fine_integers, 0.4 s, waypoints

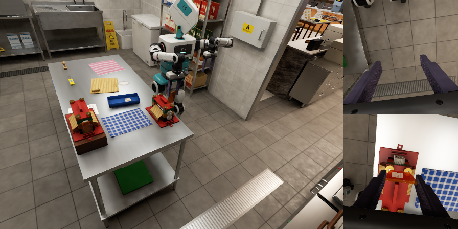R 601 -400 281, -1 -5 -100, 0 -100 5, 59. L 373 125 266, 0 0 -100, -1 100 0, 80. Base. Camera 1497 -1074 1005, -61 47 -63, 54 84 10
60078,-39985,28123,30956,19,-113,5921,37262,12506,26550,132,-31368,24,8029,0,0,0

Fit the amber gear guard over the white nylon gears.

59900,-40011,28209,30957,18,-89,5550,37203,12519,26582,-7,-31383,48,8029,4773,2,15
